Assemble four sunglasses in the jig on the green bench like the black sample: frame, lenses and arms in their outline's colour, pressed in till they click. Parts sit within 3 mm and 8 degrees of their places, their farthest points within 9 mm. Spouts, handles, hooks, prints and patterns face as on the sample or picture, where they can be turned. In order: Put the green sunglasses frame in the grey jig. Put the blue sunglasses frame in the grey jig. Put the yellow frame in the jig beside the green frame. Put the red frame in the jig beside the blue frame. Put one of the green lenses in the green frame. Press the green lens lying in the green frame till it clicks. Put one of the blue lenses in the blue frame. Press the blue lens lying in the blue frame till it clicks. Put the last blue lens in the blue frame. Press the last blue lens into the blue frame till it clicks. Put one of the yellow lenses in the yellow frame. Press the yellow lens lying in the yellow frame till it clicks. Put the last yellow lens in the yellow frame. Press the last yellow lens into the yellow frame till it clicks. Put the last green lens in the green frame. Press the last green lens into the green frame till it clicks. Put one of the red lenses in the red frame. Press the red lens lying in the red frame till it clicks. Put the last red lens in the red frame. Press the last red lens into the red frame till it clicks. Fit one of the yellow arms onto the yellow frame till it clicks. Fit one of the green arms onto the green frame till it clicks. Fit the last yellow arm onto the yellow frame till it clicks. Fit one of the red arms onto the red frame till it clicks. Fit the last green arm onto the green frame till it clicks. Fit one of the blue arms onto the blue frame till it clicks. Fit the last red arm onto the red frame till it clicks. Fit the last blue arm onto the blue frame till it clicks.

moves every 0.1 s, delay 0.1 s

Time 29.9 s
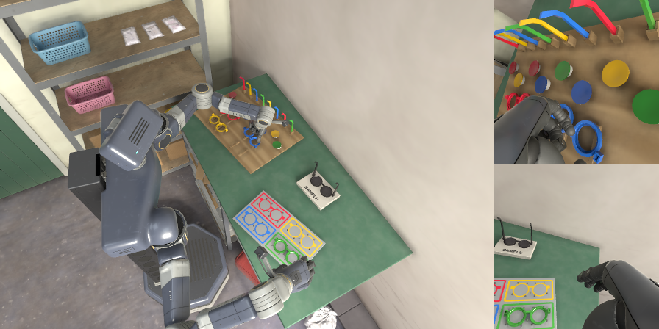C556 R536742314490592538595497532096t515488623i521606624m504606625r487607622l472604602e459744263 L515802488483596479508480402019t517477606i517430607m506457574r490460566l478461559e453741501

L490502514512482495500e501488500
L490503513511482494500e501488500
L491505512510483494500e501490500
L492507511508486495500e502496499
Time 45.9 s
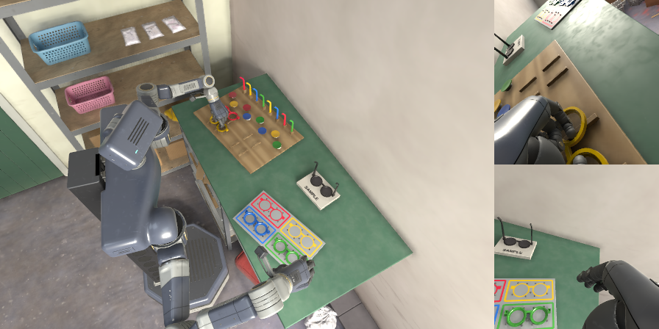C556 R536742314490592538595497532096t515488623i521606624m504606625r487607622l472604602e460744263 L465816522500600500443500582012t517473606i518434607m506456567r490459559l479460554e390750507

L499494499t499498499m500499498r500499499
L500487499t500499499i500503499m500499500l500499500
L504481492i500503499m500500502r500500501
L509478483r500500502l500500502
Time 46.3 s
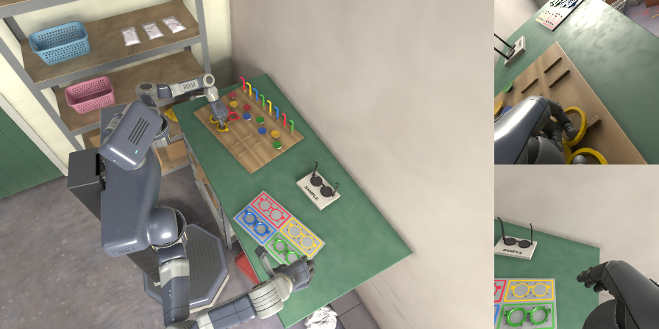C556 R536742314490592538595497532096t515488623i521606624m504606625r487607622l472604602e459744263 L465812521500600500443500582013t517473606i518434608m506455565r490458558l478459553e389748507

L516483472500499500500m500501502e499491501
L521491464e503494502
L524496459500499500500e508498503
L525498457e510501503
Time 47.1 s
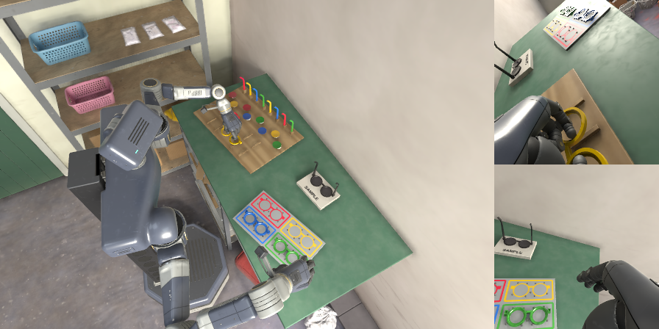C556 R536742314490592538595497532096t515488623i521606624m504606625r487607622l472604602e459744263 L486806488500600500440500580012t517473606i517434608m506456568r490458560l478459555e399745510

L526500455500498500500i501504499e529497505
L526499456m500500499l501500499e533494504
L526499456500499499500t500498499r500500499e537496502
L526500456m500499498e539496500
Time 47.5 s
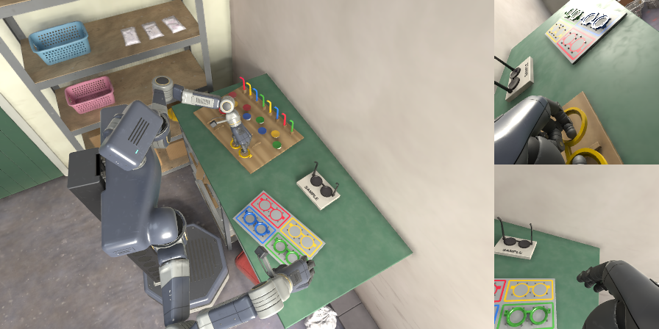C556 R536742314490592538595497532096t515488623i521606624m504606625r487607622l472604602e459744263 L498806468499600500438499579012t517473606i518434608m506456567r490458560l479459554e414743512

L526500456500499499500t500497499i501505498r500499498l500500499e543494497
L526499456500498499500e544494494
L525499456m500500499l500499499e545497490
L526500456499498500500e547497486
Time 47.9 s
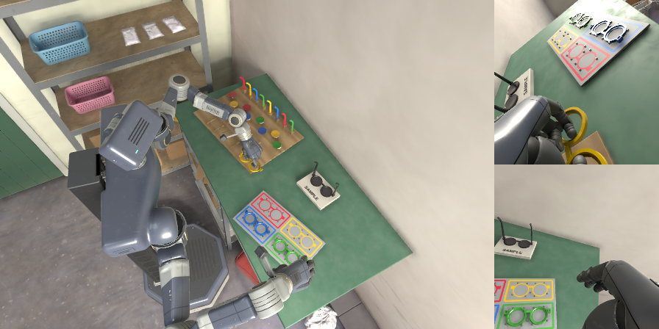C556 R536742314490592538595497532096t515488623i521606624m504606625r487607622l472604602e459744263 L510806449500600500437499578013t517473607i518434608m506455566r490458558l479459553e434741509

L526500455e548495482
L526499456500499499500e546494479
L526499457500499499500e544497475
L525500456500498499500e542497472
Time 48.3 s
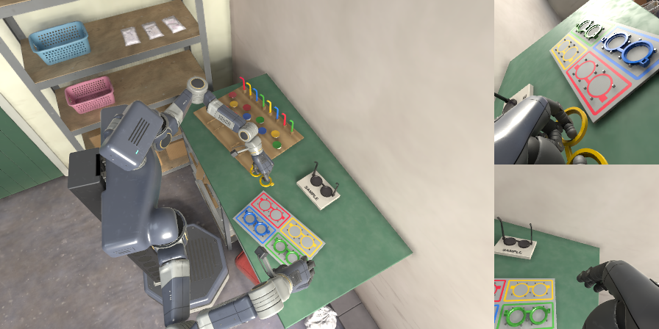C556 R536742314490592538595497532096t515488623i521606624m504606625r487607622l472604602e459744263 L523806429499600500436500577013t517473607i518434608m506456565r490457558l478458553e454738500

L525499456e539499469
L525499457500499500500e537501466
L525500457500499500500e535501462
L525500456500498499500e531503461
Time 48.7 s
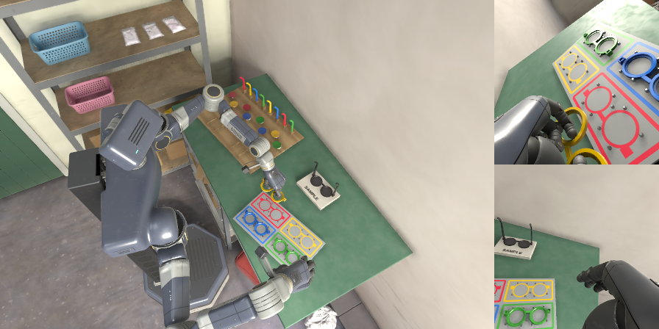C556 R536742313490592538595497532096t515488623i521606624m504606625r487607622l472604602e459744263 L533806411499600500434499575013t517473607i518434608m506456565r490457558l478458553e468738489

L526499456e527503460
L526500457499499499500e526505455
L526498457499499499500e521504455
L525500458500498499500e518506452
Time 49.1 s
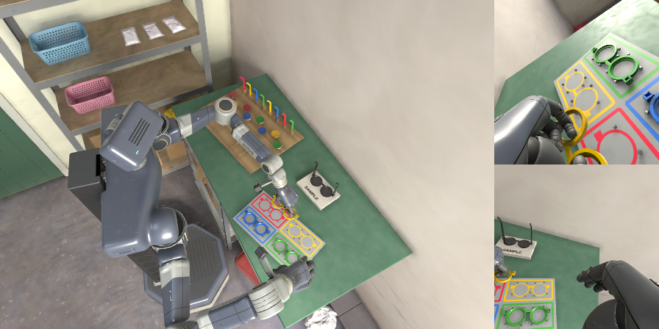C556 R536742313490592538595497532096t515488623i521606624m504606625r487607622l472604602e459744263 L547807389499600500432500574013t517473607i518434608m506456565r490457558l478458553e483739465

L524501459e514508450
L523501461500499499500e509509450
L520505466e505511451
L516510473e502512454
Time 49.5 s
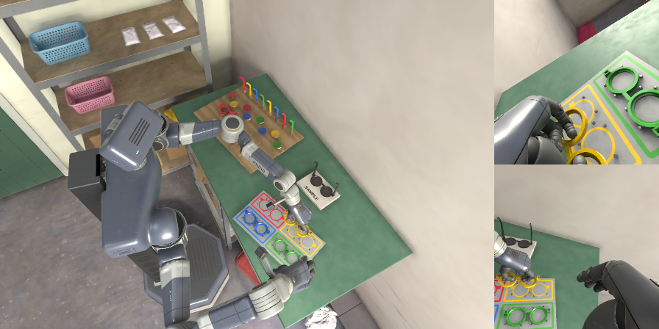C556 R536742313490592538595497532096t515488623i521606624m504606625r487607622l472604602e459744263 L557807373499600500431499573013t517473607i518434608m506456565r490457558l478458553e488742448

L509513486500499499500
L502513498
L499507503t500498499i500504498
Lt500499499i500503498m500500501l500501500
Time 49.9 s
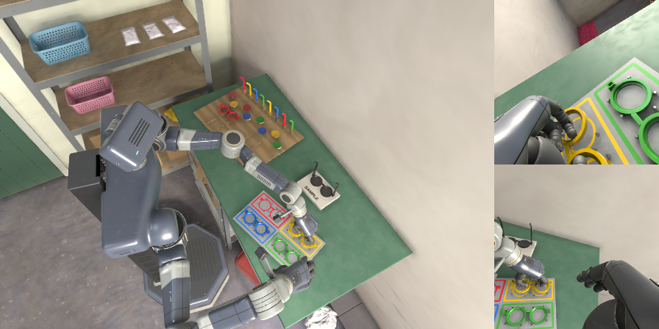C556 R536742313490592538595497532096t515488623i521606624m504606625r487607622l472604602e459744263 L562813365500600500430499572013t517473607i518434608m506456565r490457558l478458553e488747435

Lm500500502r500501501l500501501
Lr500501502
L498499500m500500502l501501502
hold
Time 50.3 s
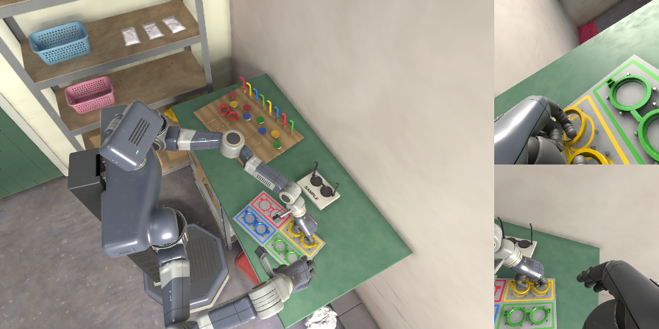C556 R536742313490592538595497532096t515488623i521606624m504606625r487607622l472604602e459744263 L562813365500600500430500572013t517473607i517434608m506456567r490458559l478459553e488747436

L498500501499500500500
L498503502
L498506502499500500500
L498508501
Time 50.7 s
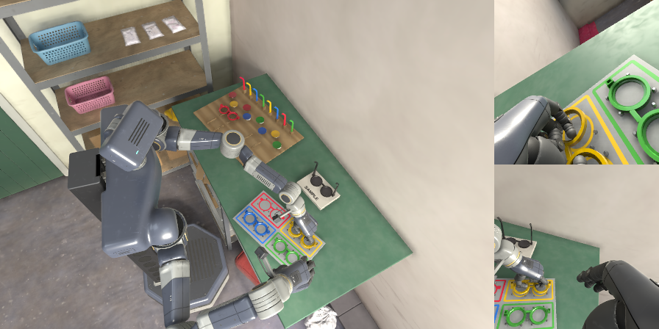C556 R536742313490592538595497532096t515488623i521606624m504606625r487607622l472604602e459744263 L562814365500600499430500572013t517473607i517434608m506456568r490458560l479460555e488748436

L498508501499500500500
L498506501
L499503501i500502500
Lt499500500i500501500
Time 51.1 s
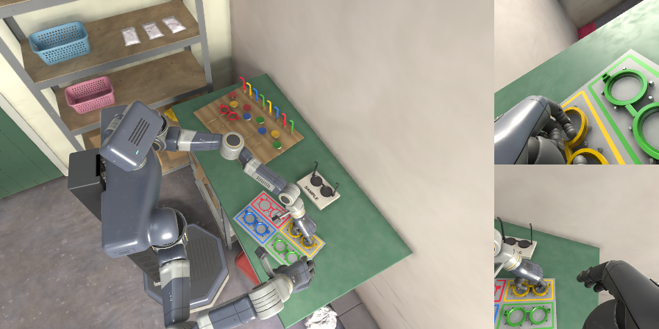C556 R536742313490592538595497532096t515488623i521606624m504606625r487607622l472604602e459744263 L562818365500600498430501572013t517473607i517434608m506456568r490458560l479460555e487750436

Lt500502500i500498500
Lt500503500i500497499
Lt500504500i500495500m500500501r500500501
Lm500501503r500500502l500500502
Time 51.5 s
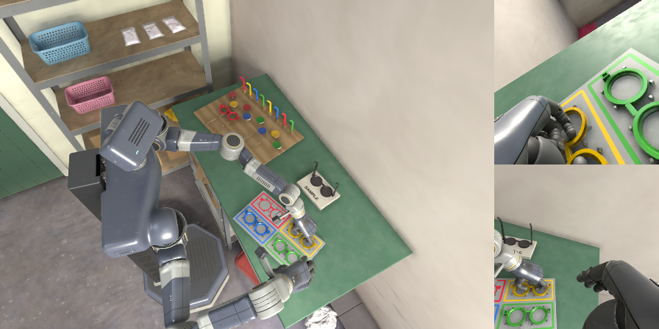C556 R536742313490592538595497532096t515488623i521606624m504606625r487607622l472604602e459744263 L562818365500600498430501572016t517475607i517432607m506456568r490458560l479460555e487750435

Lm500501505r500500503l500500503
hold
Lm500500503r499500502l500500502
Lr499500502l500500502
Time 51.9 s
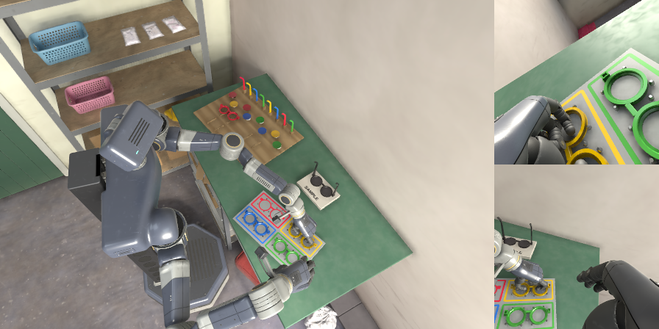C556 R536742313490592538595497532096t515488623i521606624m504606625r487607622l472604602e459744263 L562818365500600498430501572019t517477607i517429608m506457573r490459564l479460558e487750435

Lm500500501
hold
Lr500501501l500501501
hold
hold
L497499502l501500500
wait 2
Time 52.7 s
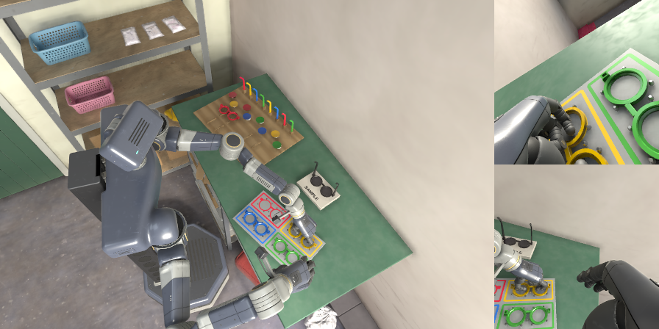C556 R536742313490592538595497532096t515488623i521606624m504606625r487607622l472604602e459744263 L562818365500600498430501572019t517477607i517429608m506457574r490459566l478461560e487750436

hold
L499492501
L498485501
L497476503
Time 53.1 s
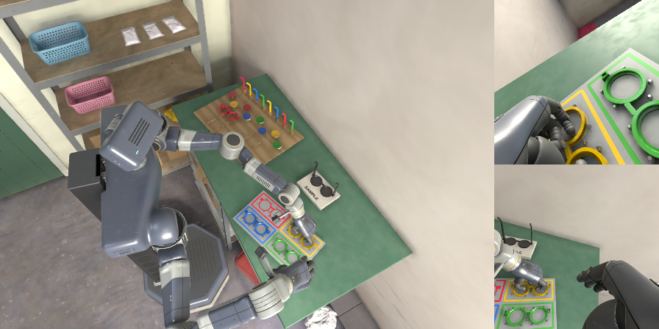C556 R536742313490592538595497532096t515488623i521606624m504606625r487607622l472604602e459744263 L562816366500600498430501572019t517477607i517429608m506457574r490459566l479461560e487749437

L495470506
L490473519e501481527
L485481531e497483540
L481489541e494489545
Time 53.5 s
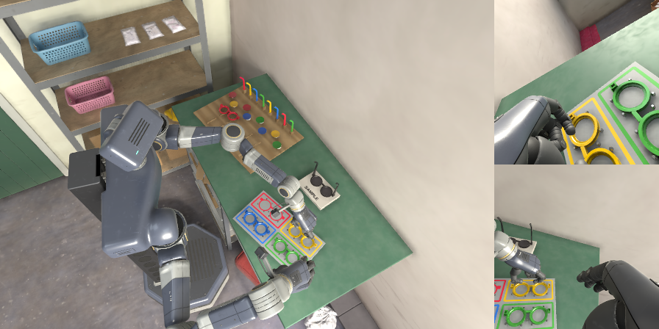C556 R536742313490592538595497532096t515488623i521606624m504606625r487607622l472604602e459744263 L559805371500600498430501572019t517477607i517429608m506457574r490459566l479461560e487741450

L478494545e488492549
L477497547e485495547
L477499547e481497545
L477499548e477498544
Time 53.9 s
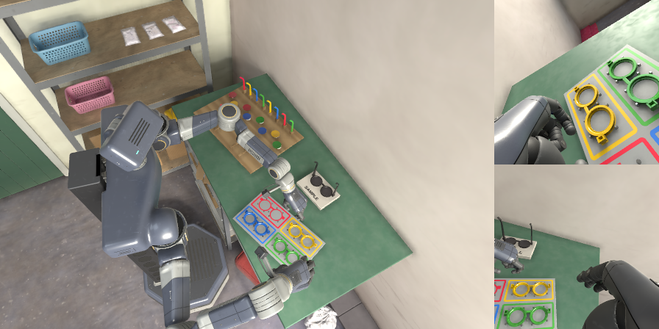C556 R536742314490592538595497532096t515488623i521606624m504606625r487607622l472604602e459744263 L550803391500600498430502572019t517477607i517429608m506457574r490459566l479461560e480738472

L476500548e474499542
L477499548501499501500
L477500549
L477500548e468503533
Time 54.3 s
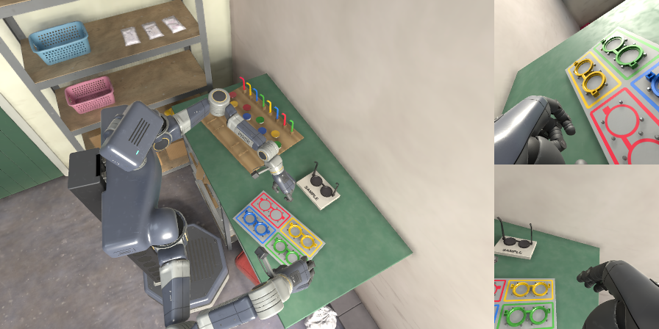C556 R536742314490592538595497532096t515488623i521606624m504606625r487607622l472604602e459744263 L540803412500600499430501571019t517477607i517429608m506457574r490459566l479461560e467737490

L477500548e466502530
L477499548500500500500e463503528
L477500548e460505526
L477500548e460506522
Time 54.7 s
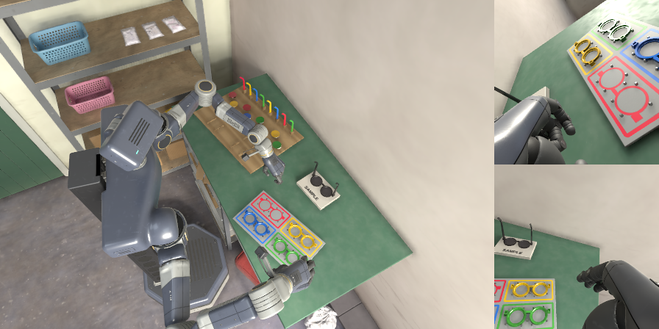C556 R536742314490592538595497532096t515488623i521606624m504606625r487607622l472604602e459744263 L531803431500600499430501571019t517477607i517429608m506457574r490459566l479461560e454738500

L477499548e461505518
L477500548
L477501548
L477500548501499500500e462505509
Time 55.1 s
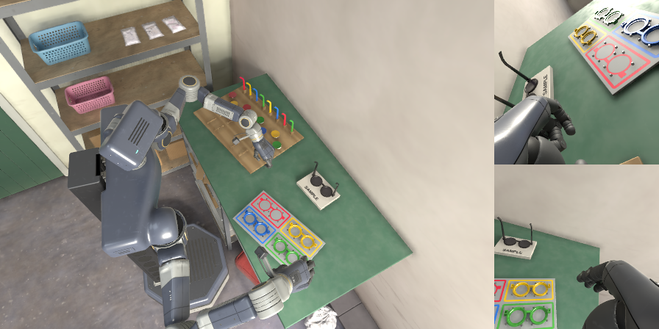C556 R536742314490592538595497532096t515488623i521606624m504606625r487607622l472604602e459744263 L521803452500600499430501571019t517477607i517429608m506457574r490459566l479461560e436741508

L477500548e466503506
L477500548e467504504
L478500548e470505502
L478500548e474506500
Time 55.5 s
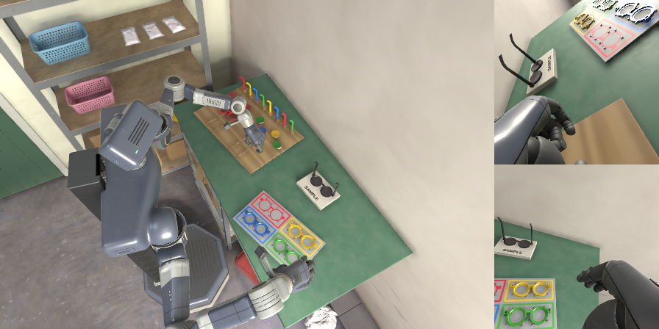C556 R536742314490592538595497532096t515488623i521606624m504606625r487607622l472604602e459744263 L509803476501600500429501570019t517477607i517429608m506457574r490459566l479461560e416744512

L477500548500500501500e476506499
L477500548500499501500e480502499
L477500547e484501499
L477499547e488500499
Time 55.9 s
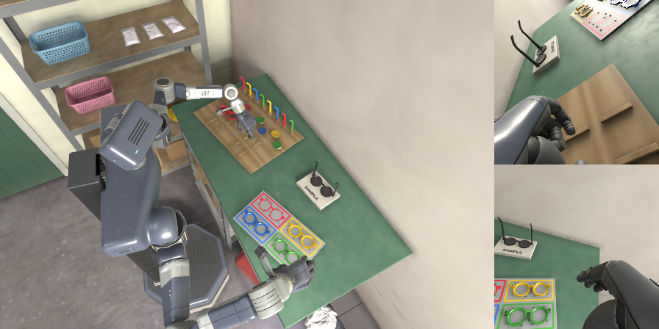C556 R536742314490592538595497532096t515488623i521606624m504606625r487607622l472604602e459744263 L499803498500600499428501570019t517477607i517429608m506457574r490459566l479461560e406746511

L478499547e492500499
L478500548e495501499
L477501547e498502499
L478500545501499500500e502498501
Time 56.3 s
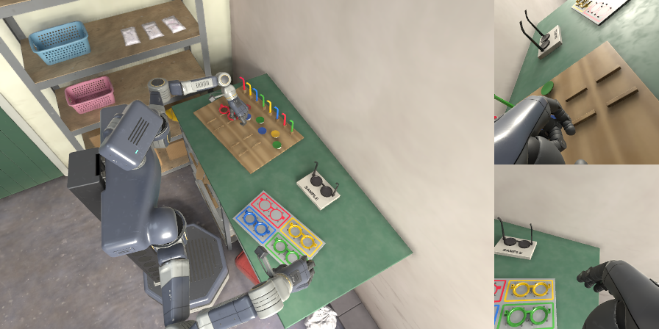C556 R536742314490592538595497532096t515488623i521606624m504606625r487607622l472604602e459744263 L489803519500600499428501570019t517477607i517429608m506457574r490459566l479461560e403747510

L480501543e506499501
L481504539e509500501
L484506533e513500502
L490509519
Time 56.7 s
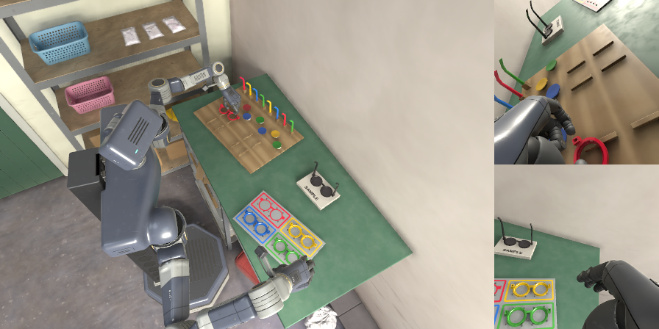C556 R536742314490592538595497532096t515488623i521606624m504606625r487607622l472604602e459744263 L480805537500600500428501569019t517477607i517429608m506457574r490459566l479461560e406746511

L496511506
L499507500
hold
hold
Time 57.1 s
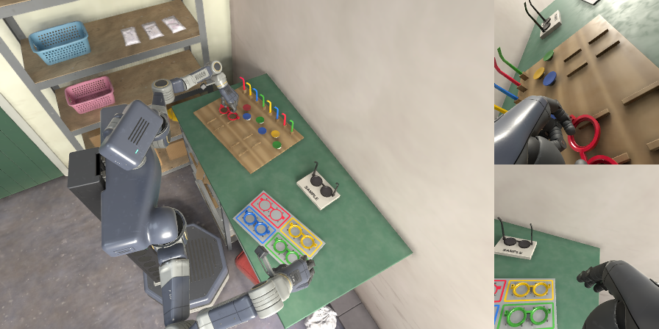C556 R536742314490592538595497532096t515488623i521606624m504606625r487607622l472604602e459744263 L479808541500600500428500569019t517477607i517429608m506457574r490459566l479461560e407748511

L499500500
hold
L499502500
L498505500
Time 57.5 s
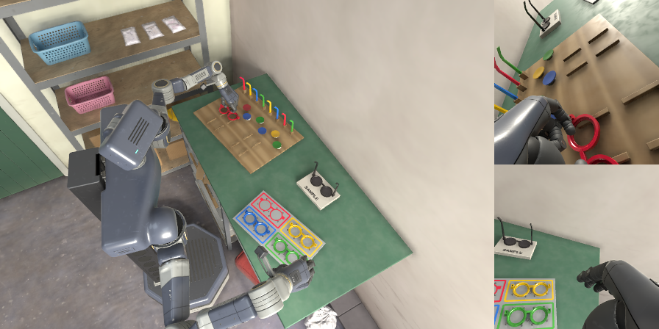C556 R536742314490592538595497532096t515488623i521606624m504606625r487607622l472604602e459744263 L479809541500600500428500569019t517477607i517429608m506457574r490459566l479461560e407748511

L497510500
L497514501
L498514501
L499511500
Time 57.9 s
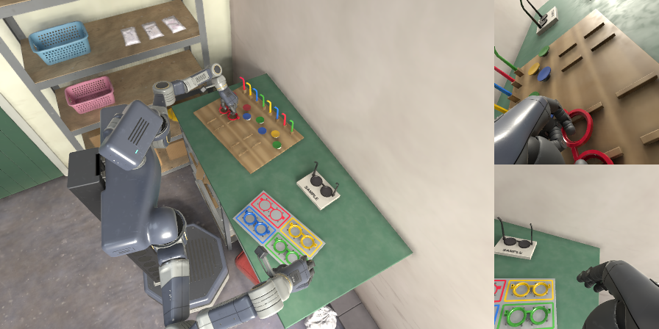C556 R536742314490592538595497532096t515488623i521606624m504606625r487607622l472604602e459744263 L478814541500600500428500569019t517477607i517429608m506457574r490459566l479461560e408751510

L500507499
hold
hold
Lt500496500i500504500
L499500500t500490500i500505500
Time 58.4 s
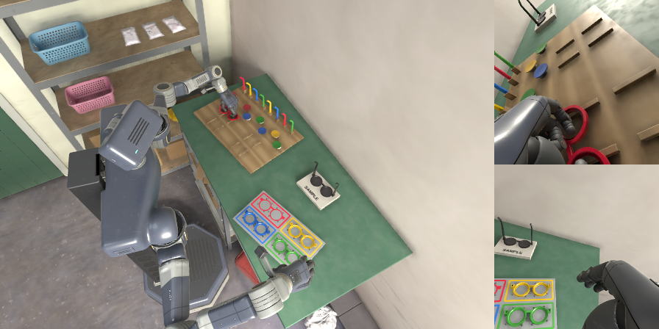C556 R536742314490592538595497532096t515488623i521606624m504606625r487607622l472604602e459744263 L478816541500600500428500569019t517477606i517429608m506457574r490459566l479461560e408752510

Li500505500
Lt500495500i500505500
Lt500503499i500503498l500500499
Lt500501498i501505497m500500497r500500497l500500497
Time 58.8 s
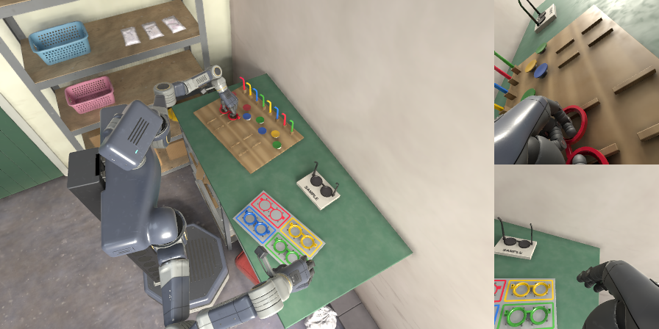C556 R536742314490592538595497532096t515488623i521606624m504606625r487607622l472604602e459744263 L478816541500600500428500569012t517471607i517432609m506457574r490459566l479461560e408752510

Li501504498l501500497
Li500502500m500500497r500500497
Lt500499500m500500497r500499497l501499498
hold
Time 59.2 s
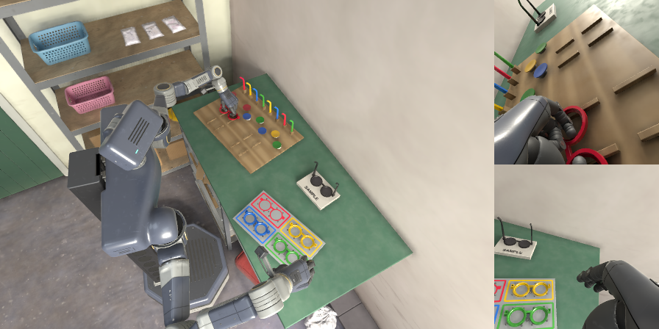C556 R536742314490592538595497532096t515488623i521606624m504606625r487607622l472604602e459744263 L478816541500600500428500569013t517473606i517434608m506457570r490459562l479461557e408752510

Lt500498500i500503499
hold
hold
L499493499
L500486498
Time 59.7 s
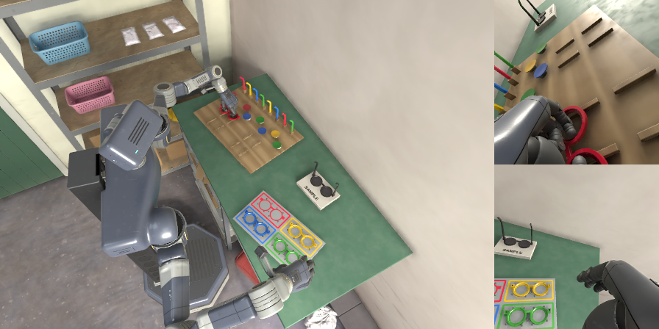C556 R536742314490592538595497532096t515488623i521606624m504606625r487607622l472604602e459744263 L478816541500600500428500569013t517473606i517434608m506457569r490459561l479460555e408752510

L503480490e493489502
L506479479e487488501
L510483468e486493500
L513491459e488499499
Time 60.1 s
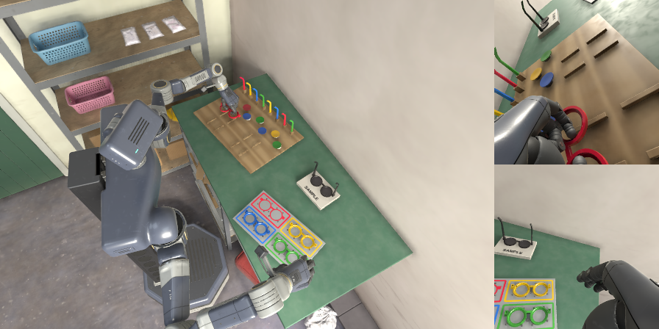C556 R536742314490592538595497532096t515488623i521606624m504606625r487607622l472604602e459744263 L480808535500600500428500569012t517473607i517434608m506457569r490459561l479460555e403748510

L515496453e491500499
L517499450e494500499
L517499450e500501500
L517499450e502502500
